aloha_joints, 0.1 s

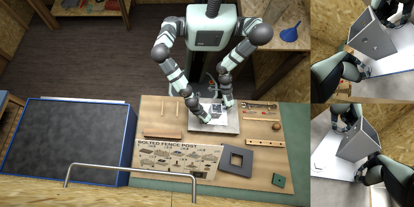R joints 115 11 40 87 10 -13 -63, 549 6 92, 0 0 -100, 48 87 0, 4, tips 12 27 104, 15 51 105, 5 37 55, -8 34 50. L joints 133 -5 34 123 50 11 50, 456 126 92, 0 0 -100, -88 -47 1, 4, tips 13 -28 104, 13 -52 104, 6 -37 55, -8 -34 49. Torso joints 709. Base. Camera 889 -161 1136, -38 -12 -92, -10 99 -9
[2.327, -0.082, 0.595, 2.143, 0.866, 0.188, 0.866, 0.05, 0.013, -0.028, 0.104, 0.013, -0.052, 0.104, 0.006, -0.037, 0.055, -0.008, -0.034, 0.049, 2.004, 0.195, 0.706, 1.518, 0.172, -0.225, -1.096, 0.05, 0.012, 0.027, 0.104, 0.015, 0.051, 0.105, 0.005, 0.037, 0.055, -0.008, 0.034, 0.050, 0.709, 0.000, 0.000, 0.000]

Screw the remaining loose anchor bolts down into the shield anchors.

[2.376, 0.054, 0.465, 2.229, 0.547, 0.412, 0.308, 0.00, 0.014, -0.044, 0.098, 0.015, -0.039, 0.100, 0.006, -0.038, 0.053, -0.008, -0.035, 0.047, 2.032, 0.159, 0.777, 1.632, 0.410, 0.083, -0.684, 0.00, 0.014, 0.042, 0.099, 0.015, 0.038, 0.101, 0.005, 0.037, 0.053, -0.008, 0.034, 0.048, 0.707, 0.000, 0.000, 0.000]
